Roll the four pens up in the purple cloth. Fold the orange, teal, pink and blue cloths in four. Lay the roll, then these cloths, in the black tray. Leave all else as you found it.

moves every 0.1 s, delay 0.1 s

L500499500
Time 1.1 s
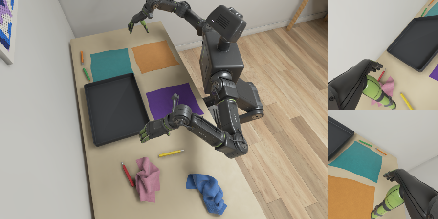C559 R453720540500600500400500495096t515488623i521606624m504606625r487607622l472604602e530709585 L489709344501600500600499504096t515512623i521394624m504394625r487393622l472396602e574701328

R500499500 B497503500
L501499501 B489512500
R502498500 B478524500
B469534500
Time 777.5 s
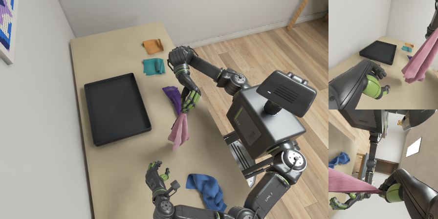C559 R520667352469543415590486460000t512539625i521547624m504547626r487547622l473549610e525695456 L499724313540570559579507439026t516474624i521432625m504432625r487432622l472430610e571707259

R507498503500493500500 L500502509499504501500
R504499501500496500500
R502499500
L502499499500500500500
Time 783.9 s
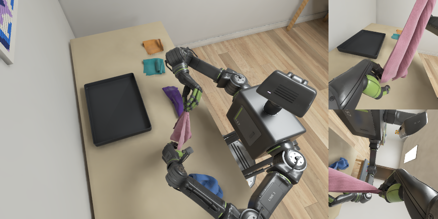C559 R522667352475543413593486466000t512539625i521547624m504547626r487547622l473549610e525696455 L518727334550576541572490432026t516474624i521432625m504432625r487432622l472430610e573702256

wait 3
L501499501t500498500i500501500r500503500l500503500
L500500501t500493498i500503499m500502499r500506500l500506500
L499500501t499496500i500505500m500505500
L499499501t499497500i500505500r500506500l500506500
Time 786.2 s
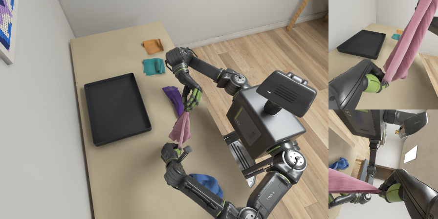C559 R522667352475543413593486466000t512539625i521547624m504547626r487547622l473549610e525696455 L517727335550576541572490432000t514461625i522450626m504451626r487453622l472451609e572702258

hold
hold
hold
hold
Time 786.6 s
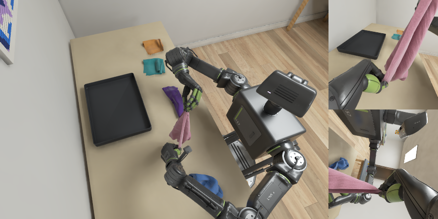C559 R522667352475543413593486466000t512539625i521547624m504547626r487547622l473549610e525696455 L517727335550576541572490432000t514461625i520450625m503452626r487453622l472451609e572702258

hold
hold
hold
hold
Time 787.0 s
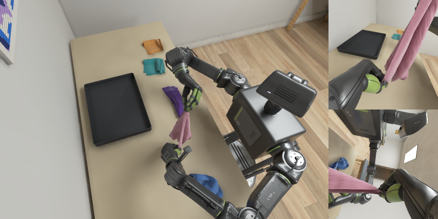C559 R522667352475543413593486466000t512539625i521547624m504547626r487547622l473549610e525696455 L517727335550576541572490432000t514461625i520450625m503452626r487453622l472451609e572702258

hold
hold
hold
hold
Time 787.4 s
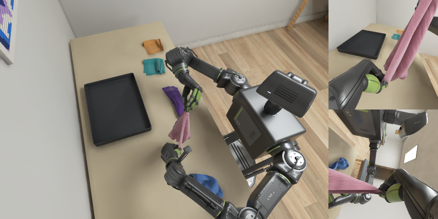C559 R522667352475543413593486466000t512539625i521547624m504547626r487547622l473549610e525696455 L517727335550576541572490432000t514461625i520450625m503452626r487453622l472451609e572702258

hold
hold
hold
hold
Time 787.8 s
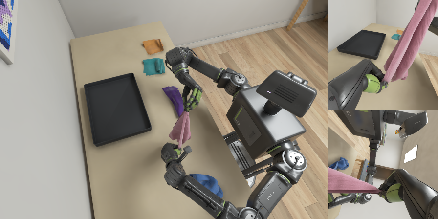C559 R522667352475543413593486466000t512539625i521547624m504547626r487547622l473549610e525696455 L517727335550576541572490432000t514461625i520450625m503452626r487453622l472451609e572702258

hold
hold
hold
hold
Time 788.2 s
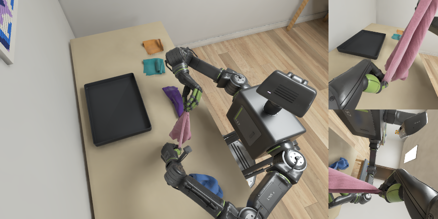C559 R522667352475543413593486466000t512539625i521547624m504547626r487547622l473549610e525696455 L517727335550576541572490432000t514461625i520450625m503452626r487453622l472451609e572702258

hold
R499499501 L501497495500498501500
R495501502 L501494489499496502500
R491502503 L501491483499494503500
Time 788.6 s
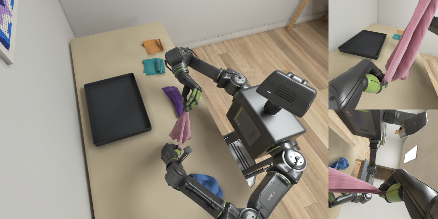C559 R520667353475543413593486466000t512539625i521547624m504547626r487547622l473549610e525696455 L517727333547577542574490434000t514461625i520450625m503453626r487453622l472451609e574701256

R488503504500501500500 L501489480498492504500
R486504505 L500488479498491505500
R486505504501502501500 L499487479497491506500
R485505503 L499487479497491505500
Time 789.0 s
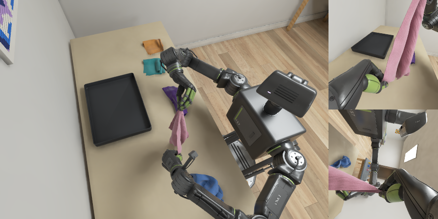C559 R515669355474543414593486465000t512539625i521547624m504547626r487547622l473549610e525698455 L516723325538581545582493443000t514461625i520450625m503453626r487453622l472451609e579699251

R485506502500502500500 L499486479497490505500
R486506502500502500500 L498486480496490505500e516487491
R486506502500503500500 L497485481496490506500e514485493
R486506502500503500500 L497485482495491506500
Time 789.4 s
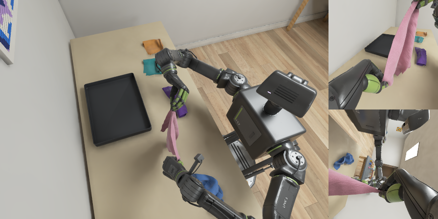C559 R507672356471543415591486461000t512539625i521547624m504547626r487547622l473549610e524700456 L513717315523587545591498458000t514461625i520450625m503453625r487453622l472451609e588693246

R485507501500503500500 L496485482494490505500
R485508500500503500500 L495485482494490505500
R485508499500503500500 L495484483494490506500
R486508499500504501500e500500500 L495484484494489505500
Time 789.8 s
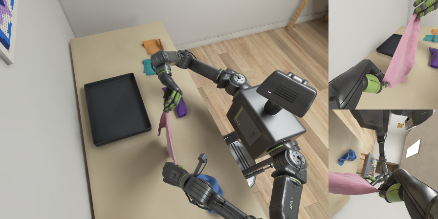C559 R501676356467543416590486458000t512539625i521547625m504547626r487547622l473549610e524701455 L511712308511591540595502470000t514461625i520450625m503453625r487453622l472451609e591689244

R486509498500504500500e501500502 L495484484493489505500
R486508497500503500500e498502497 L496483485493489504500
R485508495500503500500e497503495 L495482486493489504500
R485510495501503500500 L495484486492488503500
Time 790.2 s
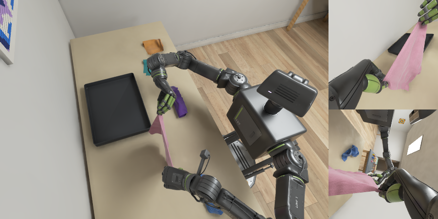C559 R494680355463543418587486454000t512540625i522547625m504547626r487547622l473549610e524702455 L507705301498595532599507486000t514461625i520450625m503453625r487453622l472451609e595683244

R485510495501503500500 L495481486492488503500
R486510494 L495481487492487503500
R485510493501502500500 L494481488491487502500
R485511493501503500500 L494481489491487501500
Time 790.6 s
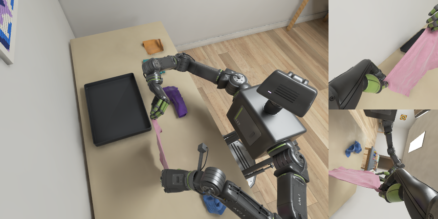C559 R487685352461544419586486451000t513540625i522547625m504547626r487547622l473549610e522704452 L504697295489598519599511503000t514461625i520450625m503453625r487453622l472451609e596677246

R486510493501503499500 L495482490492488501500
R489508495501502499500 L496485492493490501500
R492505496 L498489494495493501500
R496503499501501500500 L500493496497496501500
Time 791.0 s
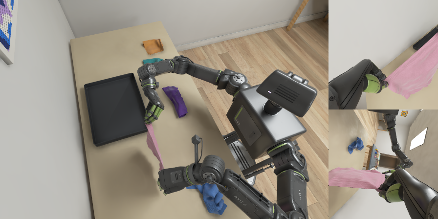C559 R481689349459546421584485448000t513540625i522548625m504547626r487547622l473549610e520705448 L501691291485599505597513518000t515461625i520450625m503453625r487453622l472451609e593669251

L501497498
R501499502
hold
hold
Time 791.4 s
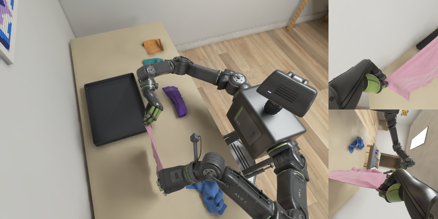C559 R480690348459546422584486447000t513540625i522548625m504547626r487547622l473549610e520705447 L501690291484599503597515520000t515461625i520450625m503453625r487453622l472451609e593668252

hold
hold
hold
hold
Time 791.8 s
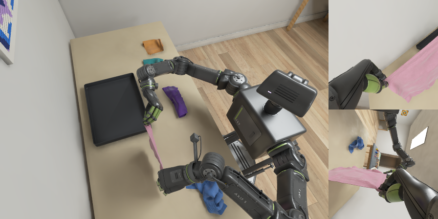C559 R480690348459546422584486447000t513540625i522548625m504547626r487547622l473549610e520705447 L501690290484599503597515520000t515461625i520450625m503453625r487453622l472451609e593668252

hold
hold
hold
hold
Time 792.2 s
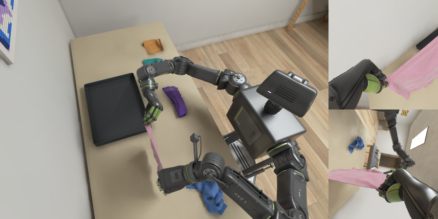C559 R480690348459546422584486447000t513540625i522548625m504547626r487547622l473549610e520705447 L501690291484599503597515520000t515461625i520450625m503453625r487453622l472451609e593668252

hold
hold
hold
hold
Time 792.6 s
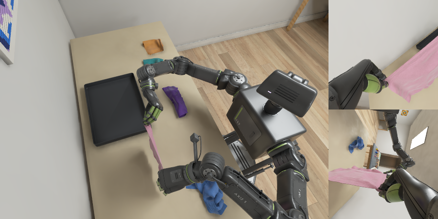C559 R480690348459546422584486447000t513540625i522548625m504547626r487547622l473549610e520705447 L501690291484599503597515520000t515461625i520450625m503453625r487453622l472451609e593668252

hold
hold
hold
hold
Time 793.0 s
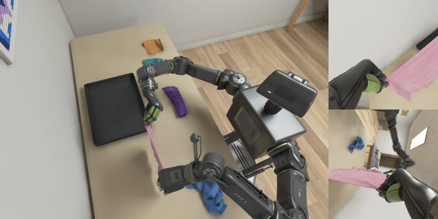C559 R480690348459546422584486447000t513540625i522548625m504547626r487547622l473549610e520705447 L501690291484599503597515520000t515461625i520450625m503453625r487453622l472451609e593668252

hold
hold
hold
hold
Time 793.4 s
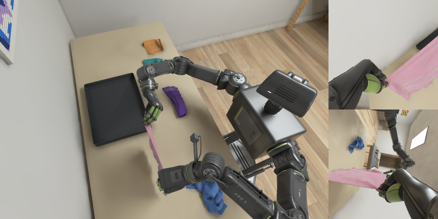C559 R480690348459546422584486447000t513540625i522548625m504547626r487547622l473549610e520705447 L501690291484599503597515520000t515461625i520450625m503453625r487453622l472451609e593668252

hold
hold
hold
hold
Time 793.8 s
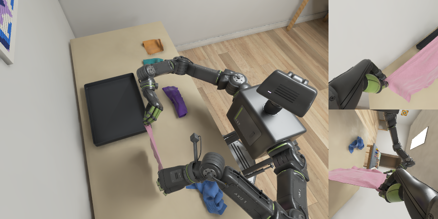C559 R480690348459546422584486447000t513540625i522548625m504547626r487547622l473549610e520705447 L501690291484599503597515520000t515461625i520450625m503453625r487453622l472451609e593668252

hold
hold
hold
hold
hold
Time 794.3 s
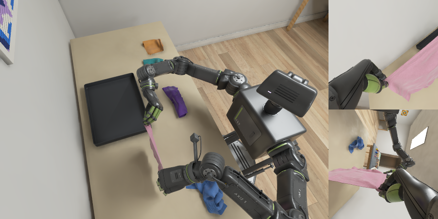C559 R480690348459546422584486447000t513540625i522548625m504547626r487547622l473549610e520705447 L501690291484599503597515520000t515461625i520450625m503453625r487453622l472451609e593668252

hold
R496499500 L497500497
R491499497 L492500494
R485499494501501500500e495494488 L486500491e492500506
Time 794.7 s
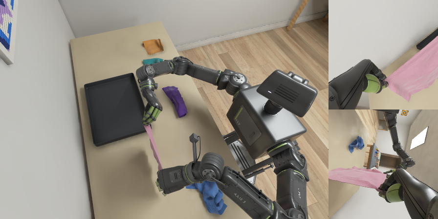C559 R479690348459546422584486447000t513540625i522548625m504547626r487547622l473549610e520705447 L499690290484599503597515520000t515461625i520450625m503453625r487453622l472451609e592668252

R480499493e495492485 L482500490
R479499492 L481501490
R479500492501502500500 L480501490
R479501492 L480502489
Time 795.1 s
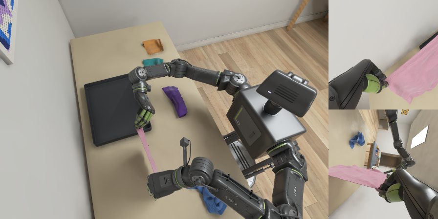C559 R470691344458547422583486447000t513540625i522548625m504547626r487547622l473549610e517703440 L491690286485599503597514520000t515461625i520450625m503453625r487453622l472451609e588668255

R479501491501502500500 L481502489
R479501491502503500500 L481503489
R479503491502503499500 L481504489
R480505492502504498500 L482507489
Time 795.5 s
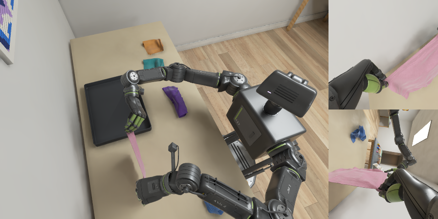C559 R460692339456549425581486444000t513540625i522548625m504547626r487547622l473549610e514700427 L481692282485599503597514520000t515461625i520450625m503453625r487453622l472451609e581671260

R483508492504505498500 L484510490
R492511495505507497500 L492514494500500501500
R502514500505507496500 L502515498500500502500
R511513505505506497500e502504520 L513514502500500503500e513504486
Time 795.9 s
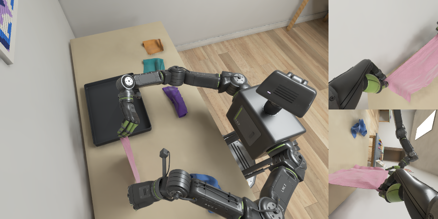C559 R455697336453555431577486437000t513540625i522548625m504547626r487547622l473549610e514699423 L476696280484599503597515520000t515461625i520450625m503453625r487453622l472451609e578673261

R518510508504505498500 L519512505499500504500
R521510510503504497500 L522511507
R521511510503504497500 L522512507500501502500
R520513509503504497500 L521513506
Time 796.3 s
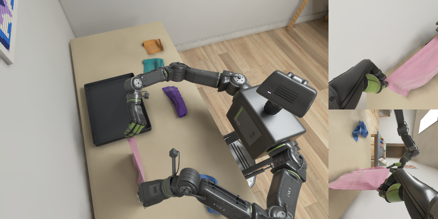C559 R463703339451561437571486431000t513540625i522549625m504547626r487547622l473549610e516702435 L485703283479598502596520520000t515461625i520450625m503453625r487453622l472451609e586675253

R520513508503503497500 L521514505500500501500
R519513508503503497500 L520514506500500502500
R519513509503503498500 L520514506
R519514509503503498500e506502518 L520515506500501501500
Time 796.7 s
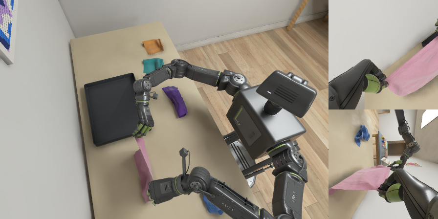C559 R470708342451564441568486428000t513540625i522549625m504547626r487547622l473549610e518704441 L491708285477597502595522520000t515461625i520450625m503453625r487453622l472451609e591677249

R518515508503502497500e507501518 L520516506500500501500
R518514508503502497500 L519516506500500501500e512504492
R518515508503502497500 L519516505e511504493
R518515508502502498500 L519515505e510506493
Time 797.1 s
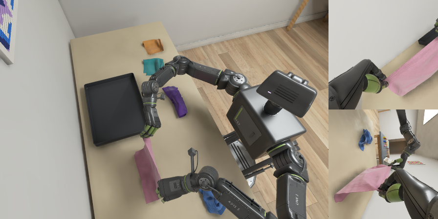C559 R478715345451568445565486425000t513540625i522549625m504547626r487547622l473549610e520705448 L499715288475597501595524520000t515461625i520450625m503453625r487453622l472451609e595679245

R518515508502502498500 L519516505e509508493
R518515508502502498500 L519517506e508507494
R518515508502501498500 L519517506e509508493
R518515509502501498500 L519516506e508507494
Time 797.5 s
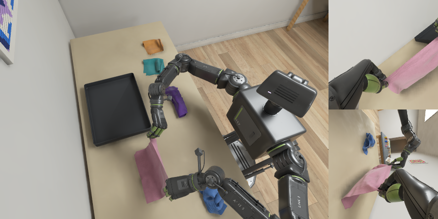C559 R486723347452571448563486423000t513540625i522549625m504547626r487547622l473549610e524707456 L507722291475597501595524520000t515461625i520450625m503453625r487453622l472451609e600682242

R517515508502501498500 L519516506e508508494
R518515508502502498500 L519516505e508507495
R518515508502502498500 L519517505e507507496
R518515508501502497500 L519516506e506507496
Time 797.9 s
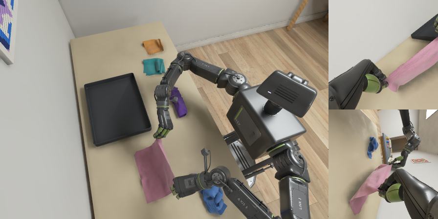C559 R494729350453574451561486422000t513540625i522549625m504547626r487547622l473549610e527708460 L515729293475597501595525520000t515461625i520450625m503453625r487453622l472451609e603685240

R517515508501502497500 L518515506501500498500e504507497
R515512507501502498500 L515512505501500497500e504504497
R511508506 L512509503
R506504504500501499500 L507505501500501498500
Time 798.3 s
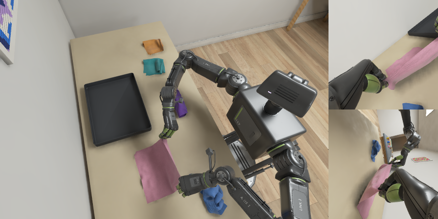C559 R499734352454575452558485420000t513540625i522549625m504547626r487547622l473549610e530709464 L520734295477597502595522520000t515461625i520450625m503453625r487453622l472451609e604686239

L504502500
hold
R501499502
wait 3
R503499502 L505500500
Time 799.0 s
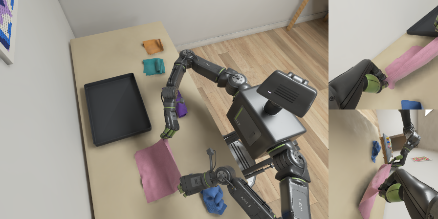C559 R500735353455575452558484420000t513540625i522549625m504547626r487547622l473549610e531709465 L521735295478598502596521520000t515461625i520450625m503453625r487453622l472451609e604687239

R506499503501501499500 L507500501
R509500505 L510500502
R511500505501501499500 L513500503
R513500505501501499500 L514501504
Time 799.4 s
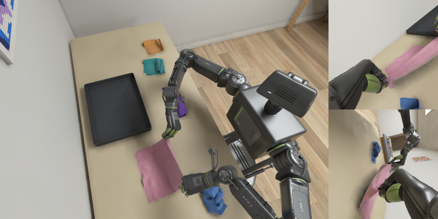C559 R503735353455576453557484420000t513540625i522549625m504547626r487547622l473549610e531709466 L524735296478598502596521520000t515461625i520450625m503453625r487453622l472451609e605687239

R513500505501501499500 L514501504
R512500505501501499500 L514501503
R512500505501501499500 L513500503
R511500504501501499500 L511500503
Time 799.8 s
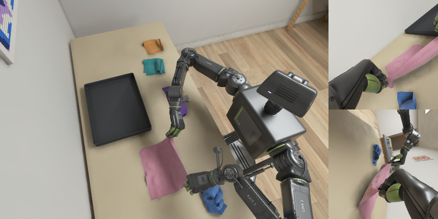C559 R508736355456577454556484419000t513540625i522549625m504547626r487547622l473549610e533708468 L529736298478597502596521520000t515461625i520450625m503453625r487453622l472451609e607687238

R508500504 L509500502
hold
L503500500
hold
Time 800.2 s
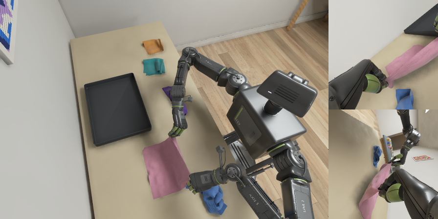C559 R510736356456577455555484418000t513540625i522549625m504547626r487547622l473549610e534708469 L531736299478597502596521520000t515461625i520450625m503453625r487453622l472451609e608688238

hold
R497498500501501498500 L497499498501500497500
R493497499501502497500 L491498497501500495500e494493504
R487497497501503495500 L483498495501500492500
R483497496501504493500 L478498493501500490500
